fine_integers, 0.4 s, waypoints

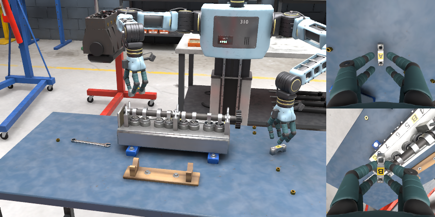R 486 -371 1022, 0 -1 -100, 70 72 -1, 10, tips 18 -13 131, 19 14 131, -19 12 131, -19 -14 131. L 505 191 868, 0 -1 -100, 82 57 0, 25, tips 19 20 131, 19 -21 131, -19 -21 131, -19 21 131. Base. Camera 1728 -16 1516, -89 -18 -41, -19 98 -1
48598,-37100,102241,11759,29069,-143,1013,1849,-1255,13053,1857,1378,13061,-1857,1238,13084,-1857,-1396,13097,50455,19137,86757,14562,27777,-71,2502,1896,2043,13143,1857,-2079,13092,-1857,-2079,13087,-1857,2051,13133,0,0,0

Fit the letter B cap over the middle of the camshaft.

52806,-24527,102691,3674,31137,-49,0,1849,-41,12547,1857,-617,12040,-1857,-861,12013,-1857,616,12058,50458,19145,86745,14564,27775,-74,2523,1892,2066,13148,1857,-2034,13132,-1857,-2091,13081,-1857,1982,13131,18,-15,1
